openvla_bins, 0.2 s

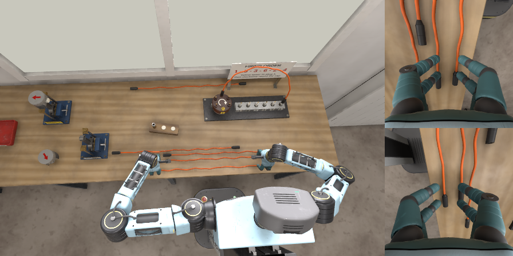R 372 178 1236, -6 30 95, -1 -96 30, 32, tips 18 -24 131, 19 24 131, -19 24 131, -19 -24 131. L -196 203 1243, 1 28 96, 8 96 -28, 32, tips 18 24 131, 19 -24 131, -19 -24 131, -19 24 131. Base. Camera 1306, 2 -31 -95

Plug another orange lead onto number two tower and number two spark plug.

140 135 137 127 131 124 74 128 128 128 128 128 128 128 128 128 128 128 128 117 138 125 124 127 131 73 128 128 128 128 128 128 128 128 128 128 128 128 128 128 128
